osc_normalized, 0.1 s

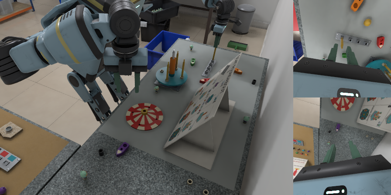R 399 -416 1129, -1 0 -100, 89 47 -1, 42. L 497 361 928, 1 0 -100, 1 -100 0, 28. Base. Camera 687 -847 1549, -35 66 -66, 88 47 0

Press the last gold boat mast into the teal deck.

[0.000, 0.000, 0.000, 0.000, 0.000, 0.000, 0.24, 0.000, -0.001, -0.062, 0.000, 0.000, 0.000, 0.49, 0.000, 0.000, 0.000]
